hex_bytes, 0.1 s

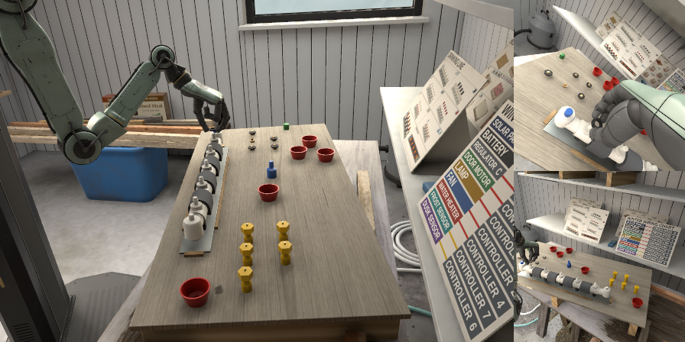R -173 426 1215, 0 100 1, 100 0 0, 20, tips 19 36 149, 31 74 150, 8 76 150, -14 50 71. Base. Camera 1264, -3 44 90, 100 7 0

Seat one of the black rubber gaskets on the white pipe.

800800827800800800F4A800800800800800800800800800800800800800800800
